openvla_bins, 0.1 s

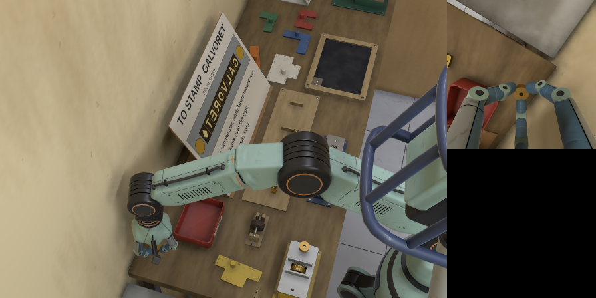R -168 241 1497, 0 57 82, -94 -27 18, 20, tips 0 -18 146, 15 8 146, -16 9 146. Base. Camera 1422, -2 -58 -81

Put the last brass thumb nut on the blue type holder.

151 124 127 128 128 128 8 128 129 128 127 128 128 129 128 127 128 128 128
